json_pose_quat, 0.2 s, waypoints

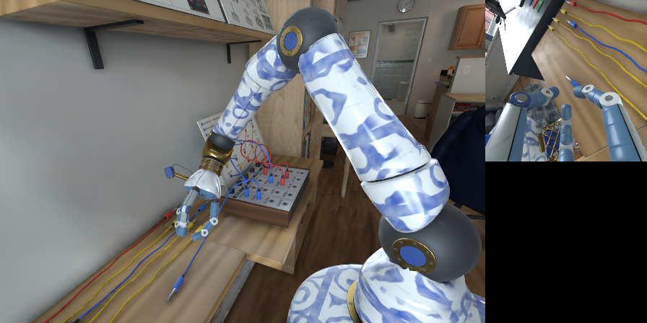R 477 76 108, -12 74 -66, 26 -62 -74, 27, tips 0 -21 146, 19 11 146, -18 11 146. Base. Camera 120 356 459, 53 -76 -39, -83 -56 -4
{"arm": {"position": [0.477, 0.076, 0.108], "rotation": [0.412, -0.899, -0.147, -0.001], "gripper": 0.027, "thumb": [0.000, -0.021, 0.146], "index": [0.019, 0.011, 0.146], "middle": [-0.018, 0.011, 0.146]}, "base": [0.000, 0.000, 0.000]}

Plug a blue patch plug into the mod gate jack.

{"arm": {"position": [0.481, 0.082, 0.074], "rotation": [0.388, -0.917, -0.090, 0.024], "gripper": 0.026, "index": [0.018, 0.011, 0.147], "middle": [-0.019, 0.011, 0.146]}}
